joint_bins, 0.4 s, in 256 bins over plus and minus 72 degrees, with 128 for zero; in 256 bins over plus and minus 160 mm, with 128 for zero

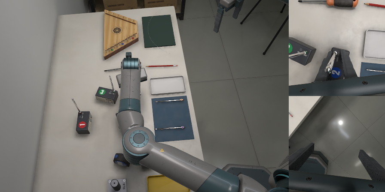R joints 98 39 -84 70 -88 103 -148, 721 -334 213, 0 0 -100, 0 -100 0, 128. L joints 92 28 -98 68 90 -72 -162, 803 203 69, 21 -9 -97, -38 -92 0, 23. Torso joints 628. Camera 227 550 1126, 41 -30 -86, -64 -77 -4

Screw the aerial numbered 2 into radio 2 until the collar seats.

128 128 128 128 128 128 128 255 132 121 121 128 120 121 200 45 129
